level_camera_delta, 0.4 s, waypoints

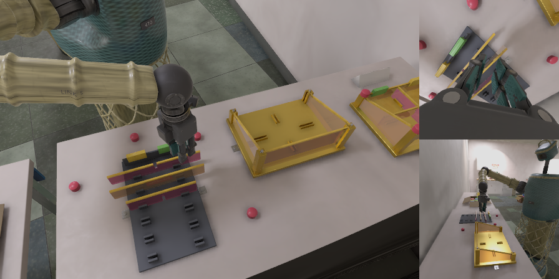R -81 600 392, 0 100 0, 70 0 -71, 23. Base. Camera 736, -1 82 58, 100 1 0

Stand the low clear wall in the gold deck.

R425549458500551500500 B500500500
